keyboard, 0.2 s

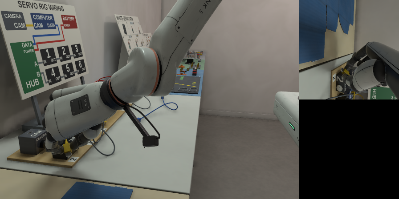R -188 278 575, -28 69 67, -92 1 -40, 0, tips 27 60 174, 31 92 179, 8 53 98, -14 52 85, -30 52 79. Base. Camera 344, 0 28 96, 100 -1 0

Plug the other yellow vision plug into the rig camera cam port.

> a5 f2 w9 k1 q2
